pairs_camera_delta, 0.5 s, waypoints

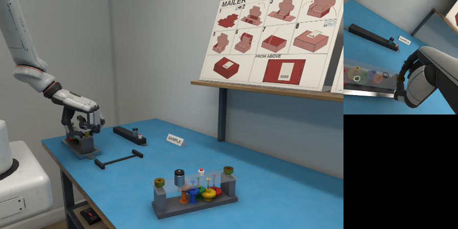R -312 84 919, 7 96 25, 95 -14 29, 6, tips 22 46 154, 26 85 157, 9 62 99, -14 58 89, -31 58 80. Base. Camera 361, -1 -97 -23

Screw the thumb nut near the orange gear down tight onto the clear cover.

position x=+0 y=+0 z=+0 grip=+8 thumb thumb_x=-5 thumb_y=-5 thumb_z=+0 index index_x=+5 index_y=+4 index_z=+0 middle middle_x=+0 middle_y=+0 middle_z=+0 ring ring_x=+0 ring_y=+0 ring_z=+0 little little_x=+1 little_y=+0 little_z=+0 | base forward=+0 left=+0 turn_left=+0.0
